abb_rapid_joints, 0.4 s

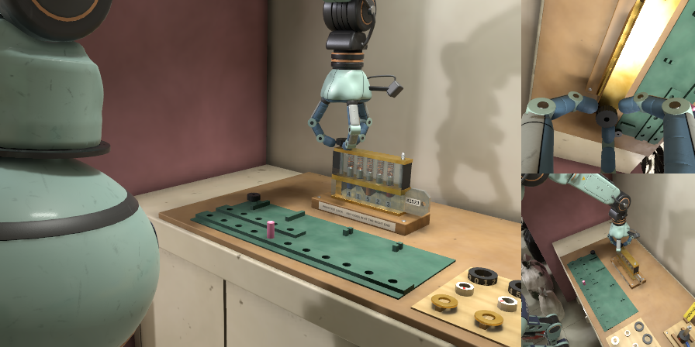R joints -4 43 84 -1 45 -169, 556 38 123, -1 -1 -100, -99 11 1, 30, tips 0 -23 132, 20 12 132, -20 12 132. Torso joints 275. Base. Camera -265 -565 341, 68 68 -26, 71 -70 1
MoveAbsJ [-3.9,43.4,84.0,-1.4,45.4,-168.5], vmax, fine, tool0;
g_MoveTo 30.3;
Set_thumb [0.0,-23.1,132.2];
Set_index [19.9,11.8,132.2];
Set_middle [-20.0,11.7,132.4];
Set_torso [274.7];
Set_base [0.0,0.0,0.0];

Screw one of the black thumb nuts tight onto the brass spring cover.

MoveAbsJ [-3.9,43.4,83.8,-1.1,45.6,-151.1], vmax, fine, tool0;
g_MoveTo 23.7;
Set_thumb [0.0,-22.7,132.3];
Set_index [13.1,7.4,132.2];
Set_middle [-19.4,11.0,132.5];
Set_base [-0.1,0.0,0.0];
